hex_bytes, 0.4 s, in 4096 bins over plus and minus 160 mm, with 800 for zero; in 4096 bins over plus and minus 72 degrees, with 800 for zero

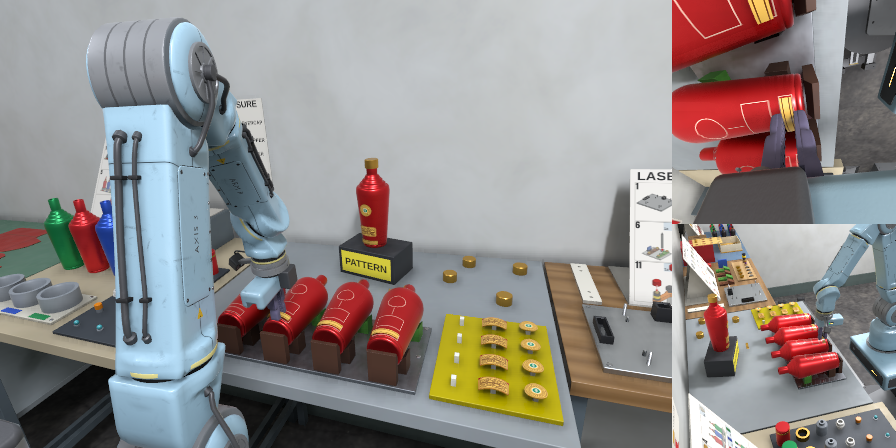R -140 405 671, 3 100 7, -35 8 -93, 10. Base. Camera 500, -3 34 94, 100 8 0

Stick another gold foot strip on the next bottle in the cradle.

8018047FF800800800A5F800800800
